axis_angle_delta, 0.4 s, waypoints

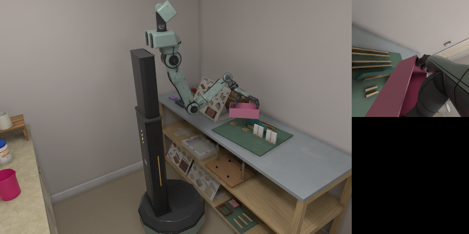R 574 -175 210, -15 -27 -95, 75 -66 7, 115, tips 20 -32 135, 27 153 128, 6 153 129, -16 155 123. Base. Camera -575 -1562 1080, 35 81 -47, 91 -42 -5

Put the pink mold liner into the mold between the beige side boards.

position: 5.0 6.8 1.4; rotation: -0.03 0.02 1.00 25.1; thumb: 0.9 -3.3 -3.6; index: 0.0 2.1 -1.8; middle: -0.1 2.8 -2.0; ring: 0.0 0.0 0.0
base: 0.0 0.0 0.0
